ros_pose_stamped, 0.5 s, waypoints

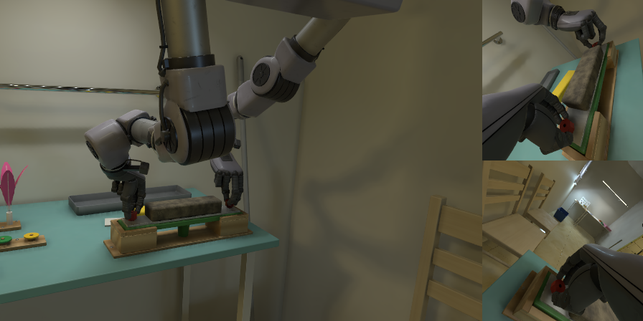R 415 -142 96, -7 5 -100, -100 4 7, 21, tips 15 28 124, 22 65 126, 5 64 125, -12 43 56, -28 40 51. L 414 139 95, 8 0 -100, -75 66 -7, 22, tips 14 -28 124, 22 -66 125, 5 -64 125, -12 -43 56, -28 -40 51. Base. Camera -504 426 431, 82 -53 -20, -53 -84 7
right_pose: {position: {x: 0.4153, y: -0.1415, z: 0.0961}, orientation: {x: 0.693, y: -0.720, z: -0.041, w: 0.006}}
right_gripper: {position: 0.0214}
right_thumb: {thumb_x: 0.0154, thumb_y: 0.0281, thumb_z: 0.1241}
right_index: {index_x: 0.0221, index_y: 0.0650, index_z: 0.1260}
right_middle: {middle_x: 0.0050, middle_y: 0.0639, middle_z: 0.1250}
right_ring: {ring_x: -0.0118, ring_y: 0.0432, ring_z: 0.0556}
right_little: {little_x: -0.0277, little_y: 0.0401, little_z: 0.0510}
left_pose: {position: {x: 0.4136, y: 0.1388, z: 0.0952}, orientation: {x: -0.413, y: 0.910, z: -0.019, w: 0.037}}
left_gripper: {position: 0.0217}
left_thumb: {thumb_x: 0.0143, thumb_y: -0.0279, thumb_z: 0.1244}
left_index: {index_x: 0.0221, index_y: -0.0656, index_z: 0.1254}
left_middle: {middle_x: 0.0050, middle_y: -0.0637, middle_z: 0.1255}
left_ring: {ring_x: -0.0118, ring_y: -0.0432, ring_z: 0.0556}
left_little: {little_x: -0.0277, little_y: -0.0401, little_z: 0.0511}
base: {forward: 0.0000, left: 0.0000, turn_left: 0.000}

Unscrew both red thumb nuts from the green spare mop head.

right_pose: {position: {x: 0.4147, y: -0.1423, z: 0.1053}, orientation: {x: 0.301, y: -0.953, z: -0.039, w: -0.018}}
right_gripper: {position: 0.0325}
right_thumb: {thumb_x: 0.0154, thumb_y: 0.0230, thumb_z: 0.1239}
right_index: {index_x: 0.0223, index_y: 0.0704, index_z: 0.1247}
right_middle: {middle_x: 0.0050, middle_y: 0.0699, middle_z: 0.1249}
right_ring: {ring_x: -0.0118, ring_y: 0.0399, ring_z: 0.0632}
right_little: {little_x: -0.0267, little_y: 0.0379, little_z: 0.0574}
left_pose: {position: {x: 0.4139, y: 0.1397, z: 0.1047}, orientation: {x: 0.028, y: 0.999, z: -0.033, w: 0.022}}
left_gripper: {position: 0.0330}
left_thumb: {thumb_x: 0.0154, thumb_y: -0.0229, thumb_z: 0.1244}
left_index: {index_x: 0.0224, index_y: -0.0706, index_z: 0.1255}
left_middle: {middle_x: 0.0050, middle_y: -0.0699, middle_z: 0.1255}
left_ring: {ring_x: -0.0118, ring_y: -0.0399, ring_z: 0.0633}
left_little: {little_x: -0.0267, little_y: -0.0378, little_z: 0.0575}
base: {forward: -0.0004, left: -0.0001, turn_left: -0.001}
